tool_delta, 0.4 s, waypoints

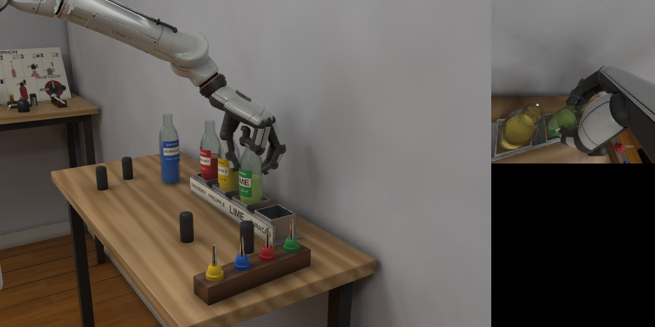R 9 367 1157, 0 100 0, 100 0 -8, 49, tips 22 32 176, 34 102 178, 9 103 178, -15 61 80, -31 60 72. Base. Camera 507, 0 30 95, 100 1 0

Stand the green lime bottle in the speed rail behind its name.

R499499503500500500509t500493500i500507500m500507500r500499502l501498501 B500500500
